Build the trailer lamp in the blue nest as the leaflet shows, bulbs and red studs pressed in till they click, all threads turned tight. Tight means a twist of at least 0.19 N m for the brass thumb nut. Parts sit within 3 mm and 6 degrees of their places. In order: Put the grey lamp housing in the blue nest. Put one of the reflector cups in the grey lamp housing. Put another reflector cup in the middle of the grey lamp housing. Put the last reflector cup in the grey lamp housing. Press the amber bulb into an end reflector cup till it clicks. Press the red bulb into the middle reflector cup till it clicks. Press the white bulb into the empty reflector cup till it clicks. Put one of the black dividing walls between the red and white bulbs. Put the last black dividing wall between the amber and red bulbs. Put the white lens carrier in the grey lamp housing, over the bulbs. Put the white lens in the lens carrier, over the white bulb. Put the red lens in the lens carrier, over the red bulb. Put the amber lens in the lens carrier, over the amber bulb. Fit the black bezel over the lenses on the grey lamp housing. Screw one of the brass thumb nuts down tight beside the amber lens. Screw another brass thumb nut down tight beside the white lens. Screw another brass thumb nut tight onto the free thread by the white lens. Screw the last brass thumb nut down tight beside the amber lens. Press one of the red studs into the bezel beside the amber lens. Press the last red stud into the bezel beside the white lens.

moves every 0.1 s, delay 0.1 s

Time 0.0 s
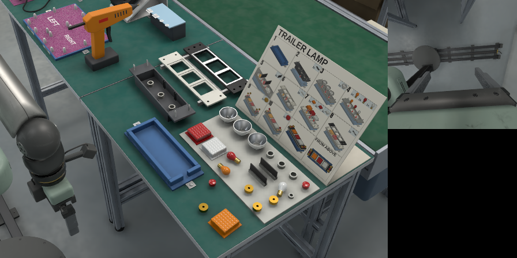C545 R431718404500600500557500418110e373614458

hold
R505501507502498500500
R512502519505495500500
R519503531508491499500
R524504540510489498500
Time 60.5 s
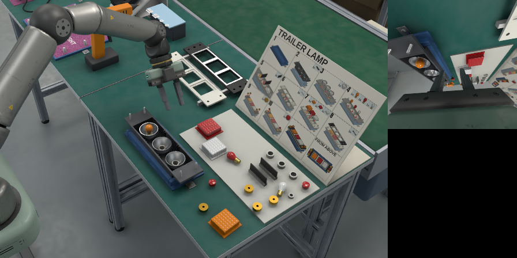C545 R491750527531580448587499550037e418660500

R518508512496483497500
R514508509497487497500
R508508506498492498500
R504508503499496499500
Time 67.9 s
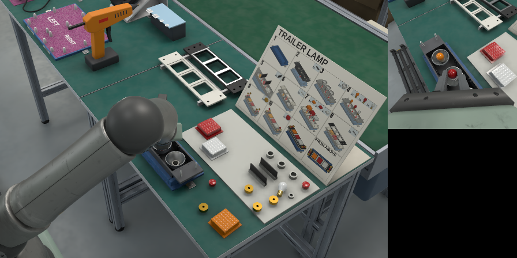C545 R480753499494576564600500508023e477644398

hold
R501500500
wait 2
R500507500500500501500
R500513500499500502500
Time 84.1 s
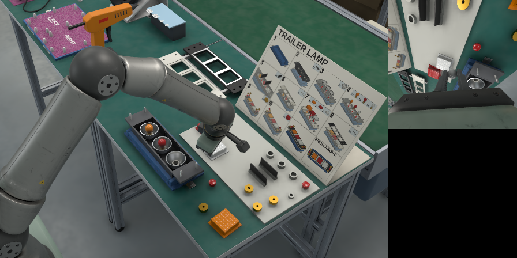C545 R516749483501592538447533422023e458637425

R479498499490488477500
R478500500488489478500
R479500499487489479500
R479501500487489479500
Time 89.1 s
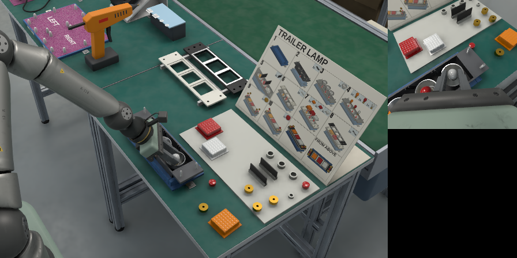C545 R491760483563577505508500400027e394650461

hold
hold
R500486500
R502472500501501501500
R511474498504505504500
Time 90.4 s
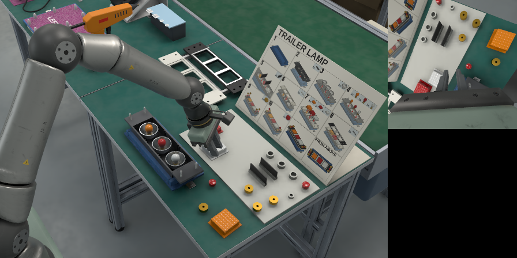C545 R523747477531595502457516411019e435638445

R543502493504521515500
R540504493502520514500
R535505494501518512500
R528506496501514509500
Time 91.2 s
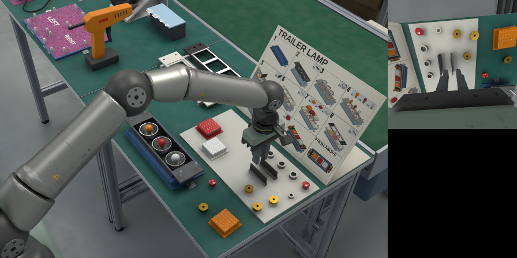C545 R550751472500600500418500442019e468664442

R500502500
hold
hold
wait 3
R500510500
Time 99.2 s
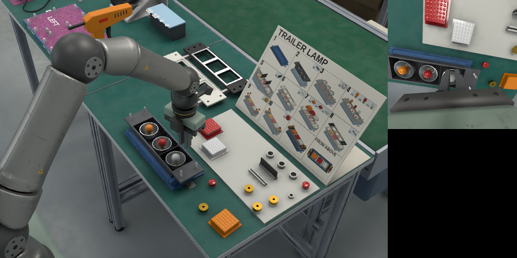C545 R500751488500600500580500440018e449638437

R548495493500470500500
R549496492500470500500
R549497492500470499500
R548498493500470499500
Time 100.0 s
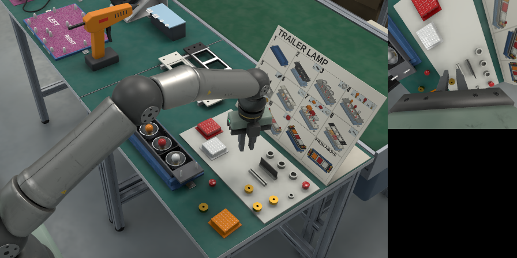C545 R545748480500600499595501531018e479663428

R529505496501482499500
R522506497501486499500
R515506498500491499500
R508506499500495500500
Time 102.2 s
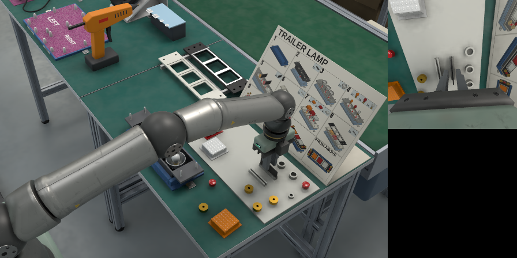C545 R558763478500600500583500556018e486681429

hold
hold
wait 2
R500490500
R499479499
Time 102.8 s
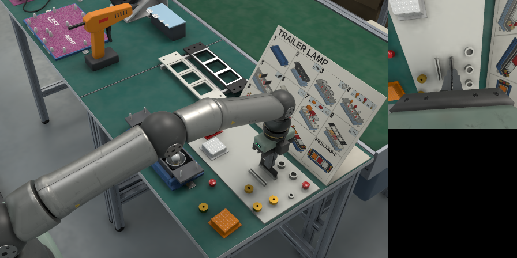C545 R558763478500600500583500556002e486681429

R494472495500506500500
R487470491500514500500
R479471484500522500500
R472475479500529500500e476448490
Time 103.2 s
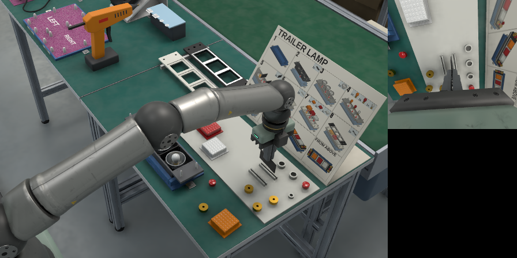C545 R555752476500600500588500547002e483670426

R467479476500535500500
R465482475500537501500
R465485473500538501500
R465488474499538501500
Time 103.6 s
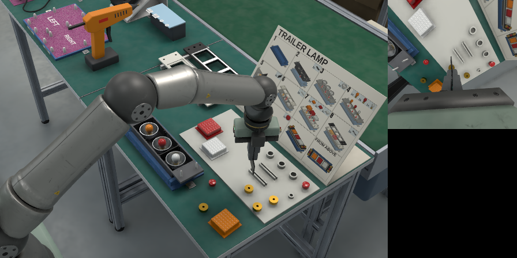C545 R541742466501600501600499498002e471647421

R465490476499536501500
R468493477500534501500
R472496479500530500500
R476499483499526500500
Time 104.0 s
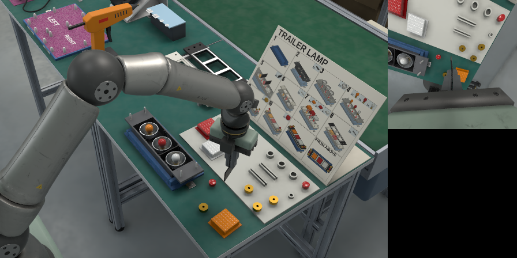C545 R524737454500600500580500440002e455631417

R481501486499521501500
R486503489500515501500
R491505493500510500500
R494506497500505500500
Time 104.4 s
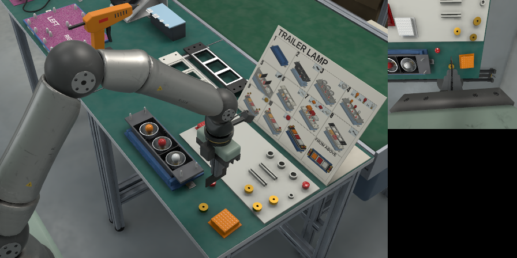C545 R517738448500600500560500420002e450627416

R498504499500502500500
hold
hold
hold
B500503500
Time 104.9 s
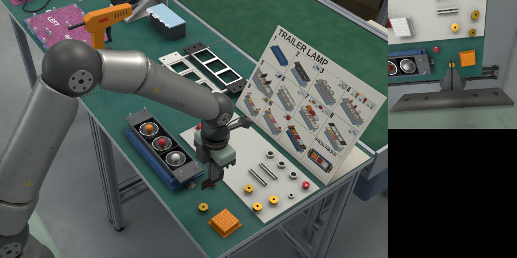C545 R516739448500600500557500418002e450627416

B500510500
B500520500
B501530500
B501539500
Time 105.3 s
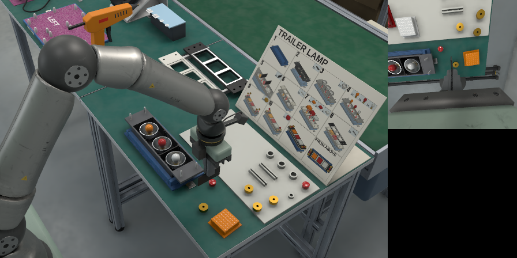C545 R511739454500600500557500418002e445627423

B500547499
B500554499
B501559500
B501563500
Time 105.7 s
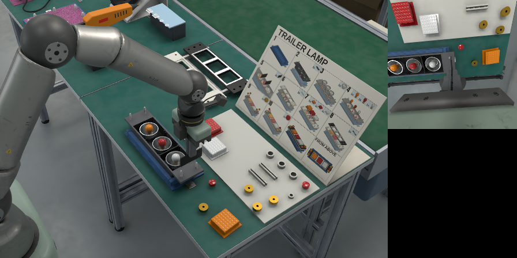C545 R500739471500600500557500418002e436627436

B500565499
B501565499
B501564500
B500562500
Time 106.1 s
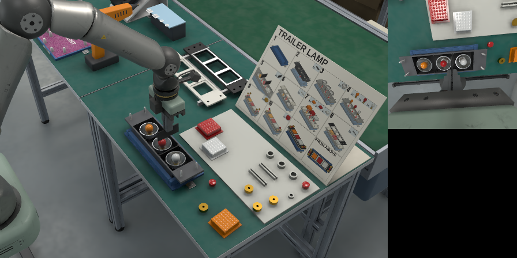C545 R481739498500600500557500418002e415627466

B501558499
B501552499
B500545500
B500537500
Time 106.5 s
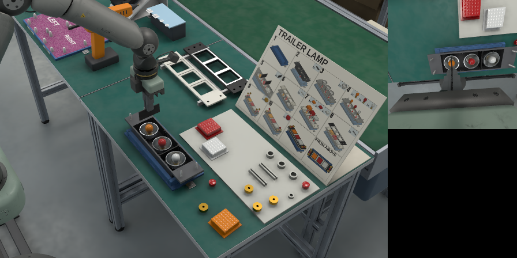C545 R468739517500600500557500418002e402627486

B500527500
B500517500
B500508500
hold
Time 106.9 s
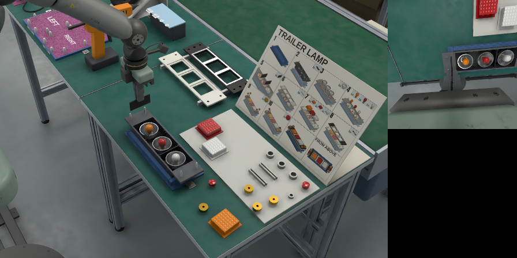C545 R463739524500600500557500418002e397627493

hold
hold
hold
R508502489499500502500
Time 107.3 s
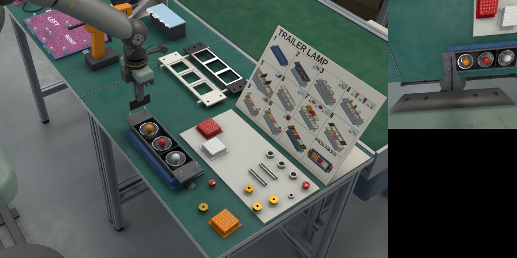C545 R463739524500600500557500418002e397627493

R516504478497500504500
R521508471497500505500
R521510469497500504500
R519513473497500504500
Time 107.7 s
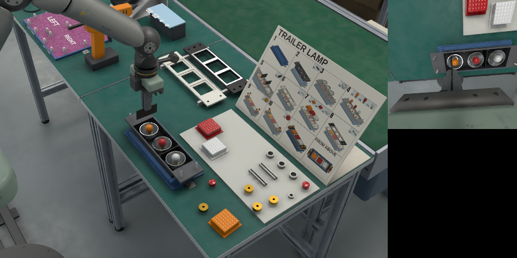C545 R471742512493600496556500417002e405632491

R515514480497500503500
R508513488
R503509495
R501505499
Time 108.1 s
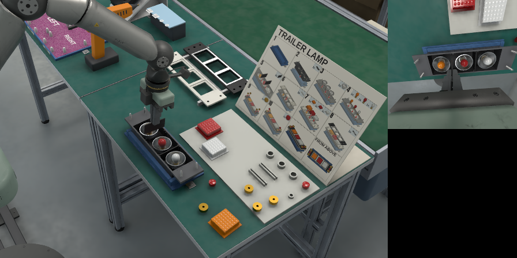C545 R475747506490599493556500417002e410636491

hold
R500500500500500501500
hold
R500500500
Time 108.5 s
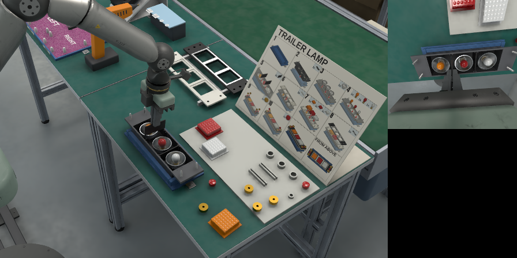C545 R475748506490599493557500418002e411636491

hold
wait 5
R500500499
hold
hold
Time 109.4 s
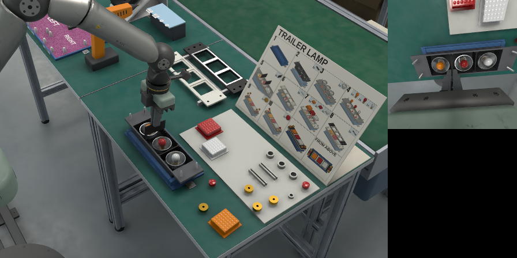C545 R475748506490599493557500417002e411636490

hold
R501505500500499500500
R501510500
R501510500
R501507501
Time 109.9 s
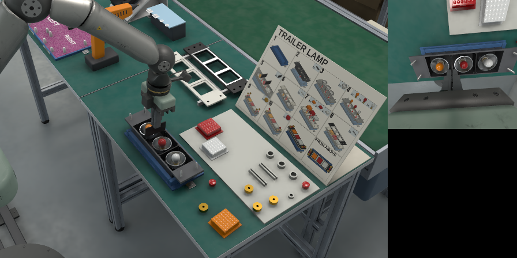C545 R476750506490599493557500418002e412637491

R501506501
R501506501500500499500
R499507499502500496500
R498507499504500493500
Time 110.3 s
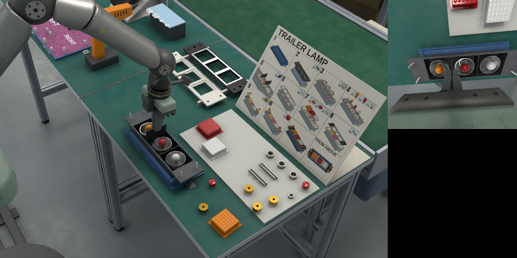C545 R476753506490599493557500418002e413639491

R499505499505500493500
R499504498504500495500
hold
hold
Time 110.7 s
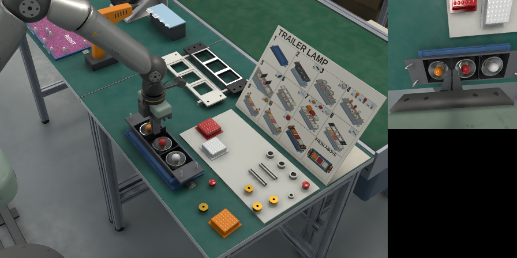C545 R475756505500600499557500418002e411636489

hold
R500506500
R500511500
R500510500
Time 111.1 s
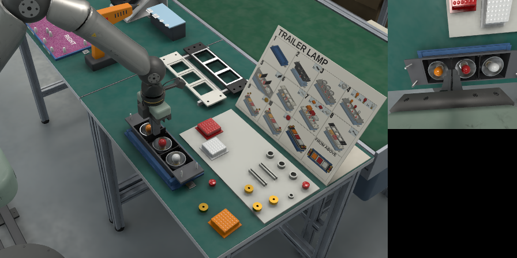C545 R475758505500600499557500418002e412637489

R500506500
hold
R500501500500500500510
hold
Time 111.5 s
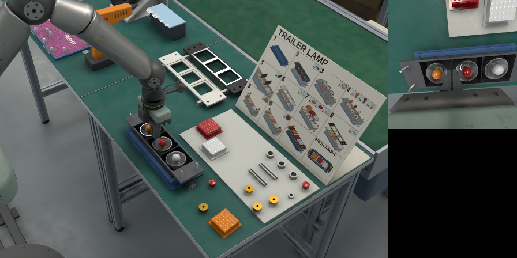C545 R475760505500600499557500418002e413638489

hold
hold
hold
hold
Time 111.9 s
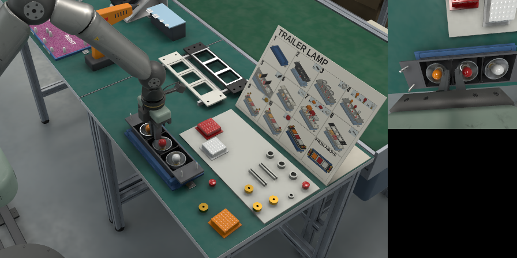C545 R475760505500600500557500418012e413638489

hold
hold
hold
hold
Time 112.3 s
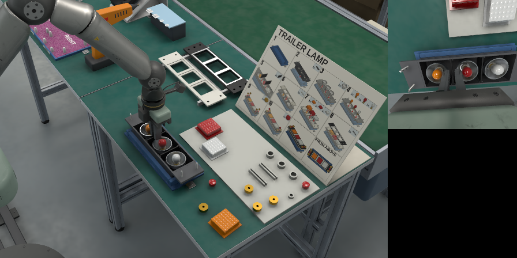C545 R475760505500600499557500418012e413638489

hold
hold
hold
hold
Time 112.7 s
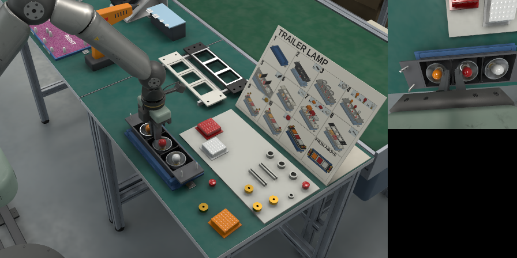C545 R475760505500600499557500418012e413638489

hold
hold
R500493500
R501486503
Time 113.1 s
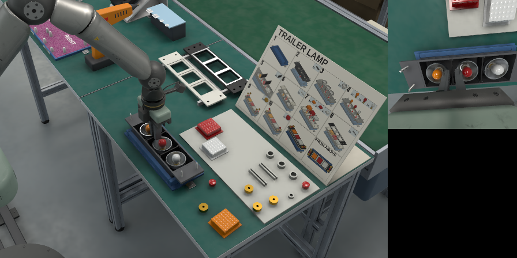C545 R475760505500600499557500418012e413638489

R505480517501500498500
R510478533503500496500
R512482544504500495500
R515488550504501495540
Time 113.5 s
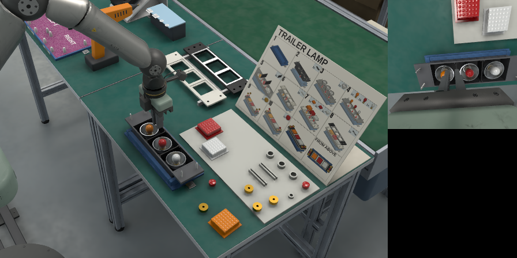C545 R478752513503600502557500418012e410635491

R516494552503501495540
R515496552504500494540
R515497552504500494540
R516498552504501494540
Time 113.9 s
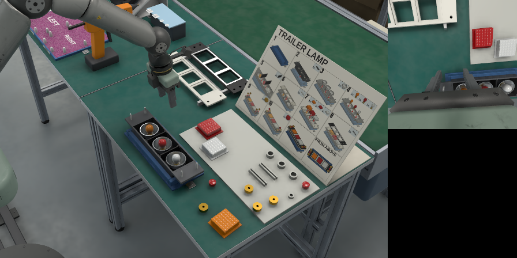C545 R485748536511599507557499417060e410640499

R516500552504501494517
R515501551504500494500
R515502552504500495500
R515504551505500495500
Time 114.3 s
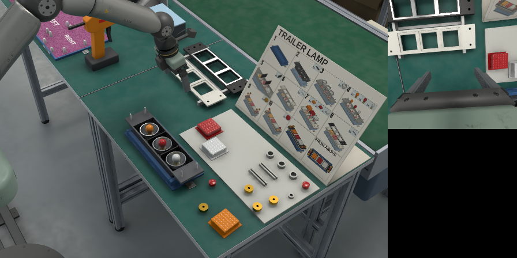C545 R492748559520597512556499417108e412649510

R514507547504500494500
R512508541504501495500
R509509528503501497500
R506508514501500498500
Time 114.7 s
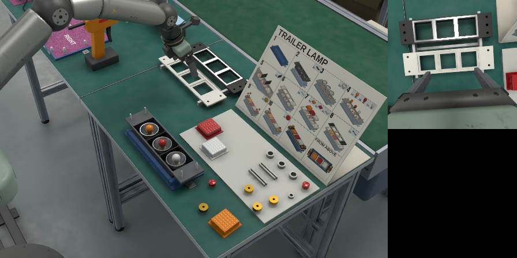C545 R498751580527595517555500416108e414663519

R502505505
hold
hold
hold
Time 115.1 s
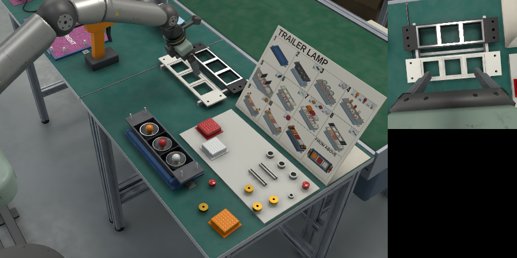C545 R500753584529594518555499416108e415667522

hold
R505513502
R509526504501499500500
R509527505
R506519504
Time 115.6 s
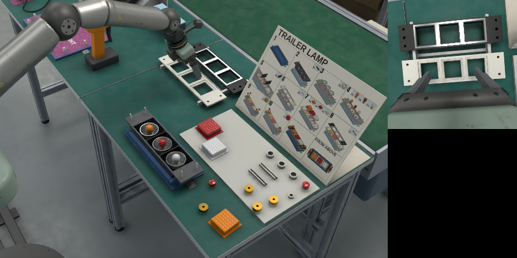C545 R502759584528594519556500417108e417672522

R504516504
R504514502
R502507501
hold
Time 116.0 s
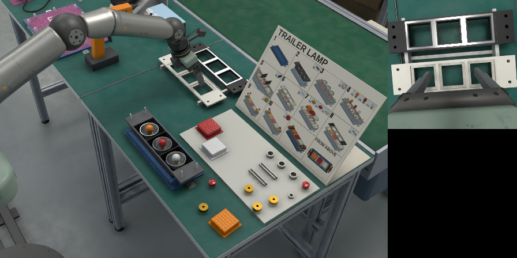C545 R504767586528594519556500417108e420680523

hold
R500500500500500500493
hold
hold
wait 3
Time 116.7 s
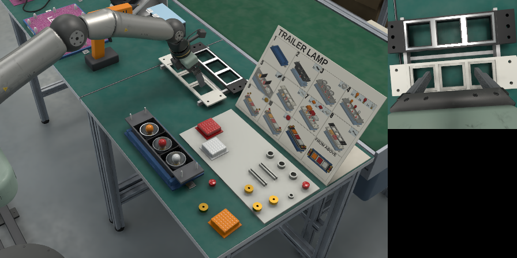C545 R504767586529594519556500417101e420680523

R500500500500500500493
hold
R500500500500500500493
hold
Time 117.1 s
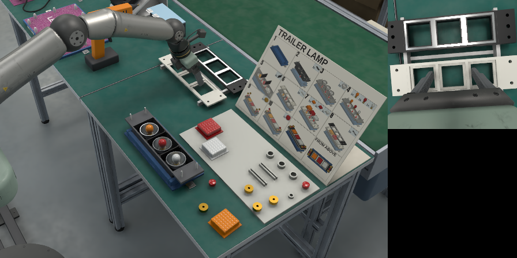C545 R504767586528594519556500417094e420680523

R500500500500500500493
R500500500500500500504
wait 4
R500493500
R500486497
R497479484
R493477468
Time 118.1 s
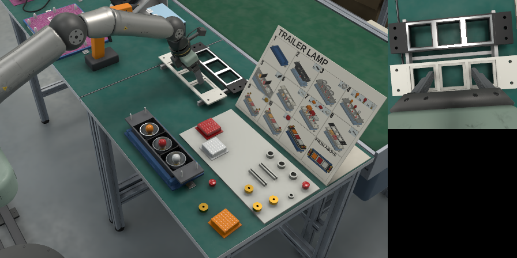C545 R504763585529594519556500417093e419674521

R489478457
R488484452
R489488451
R489490450
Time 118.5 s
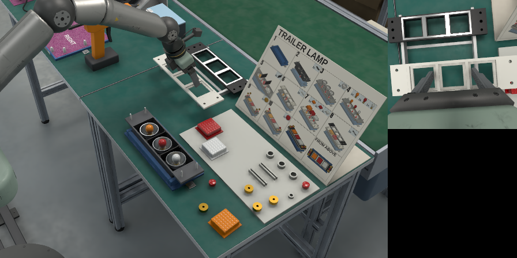C545 R499754565529594520556500417093e415653510

R488492450
R488492450
R488493450
R488494450500499500500
